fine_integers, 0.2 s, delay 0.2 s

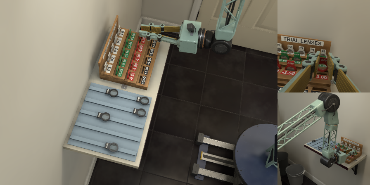R 912 -152 87, 99 -1 -15, -1 -100 0, 22. Base. Camera 784 750 1146, 7 -48 -87, -97 -24 6
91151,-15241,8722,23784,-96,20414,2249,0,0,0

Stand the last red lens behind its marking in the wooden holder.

91229,-15247,8429,24022,-89,20132,1256,4,-2,-4
